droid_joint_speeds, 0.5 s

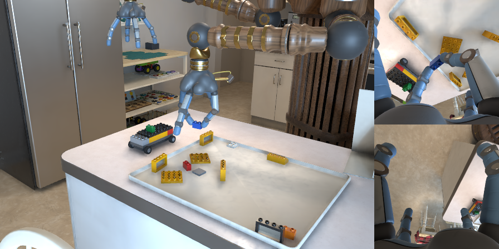R joints 51 106 -84 83 105 -97 -56, 752 -350 1233, 0 0 -100, 0 100 0, 195, tips 0 -110 179, 109 0 179, 0 109 179, -109 0 179. L joints 53 90 -91 104 90 -88 -2, 684 284 1039, 0 -1 -100, -61 79 -1, 28, tips 0 23 179, 131 0 168, 0 -24 179, -132 0 168. Torso joints 355. Base. Camera 1128 1309 1439, -35 -87 -35, -93 37 1

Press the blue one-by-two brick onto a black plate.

[0.00, 0.01, 0.01, 0.00, 0.01, -0.01, 0.00, 0.00, 0.000, 0.000, 0.000, 0.000, 0.000, 0.000, 0.000, 0.000, 0.000, 0.000, 0.000, 0.000, -0.49, 0.01, 0.00, -0.39, 0.02, 0.01, -0.07, 0.93, 0.000, 0.000, 0.000, 0.000, 0.000, 0.000, 0.000, 0.000, 0.000, 0.000, 0.000, 0.000, -0.007, 0.000, 0.000, 0.000]
